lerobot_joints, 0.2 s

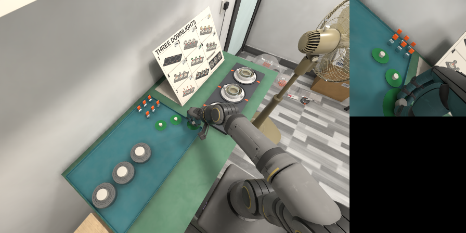R joints 51 -24 24 132 29 36 -30, 388 -101 90, 1 0 -100, 97 -24 1, 8, tips 13 28 104, 20 48 105, 5 48 105. Torso joints 479. Base. Camera 234 185 688, 34 -38 -86, -80 -60 -5
{"j1.pos": 50.8, "j2.pos": -23.9, "j3.pos": 23.7, "j4.pos": 132.4, "j5.pos": 29.4, "j6.pos": 35.8, "j7.pos": -30.4, "grip.pos": 10, "thumb_x.pos": 12.9, "thumb_y.pos": 27.8, "thumb_z.pos": 104.2, "index_x.pos": 20.2, "index_y.pos": 47.9, "index_z.pos": 105.3, "middle_x.pos": 4.7, "middle_y.pos": 48.5, "middle_z.pos": 104.9, "t1.pos": 478.8, "forward.pos": 0.0, "left.pos": 0.0, "turn_left.pos": 0.0}

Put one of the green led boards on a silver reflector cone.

{"j1.pos": 56.4, "j2.pos": -21.8, "j3.pos": 18.7, "j4.pos": 131.6, "j5.pos": 25.8, "j6.pos": 35.2, "j7.pos": -29.8, "grip.pos": 0, "thumb_x.pos": 14.0, "thumb_y.pos": 42.9, "thumb_z.pos": 98.8, "index_x.pos": 18.2, "index_y.pos": 39.9, "index_z.pos": 102.3, "middle_x.pos": 4.9, "middle_y.pos": 41.5, "middle_z.pos": 101.7, "t1.pos": 478.8, "forward.pos": 0.2, "left.pos": -0.1, "turn_left.pos": 0.0}
